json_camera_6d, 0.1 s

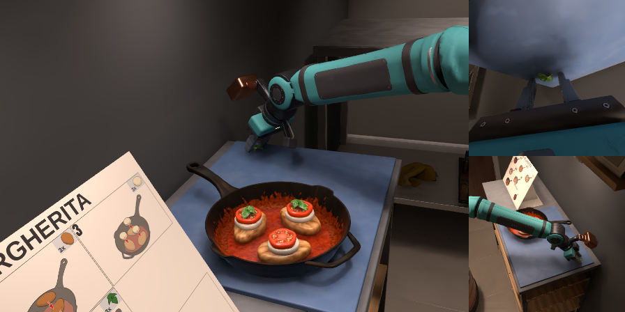R 57 -31 1167, -31 52 79, -78 33 -53, 42. Camera 518, -8 -89 -44
{"arm": {"position": [0.057, -0.031, 1.167], "rotation": [0.538, 0.787, -0.302, -0.782, 0.333, -0.527], "gripper": 0.042}}

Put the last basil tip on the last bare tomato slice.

{"arm": {"position": [0.057, -0.031, 1.168], "rotation": [0.539, 0.786, -0.303, -0.782, 0.332, -0.527], "gripper": 0.021}}
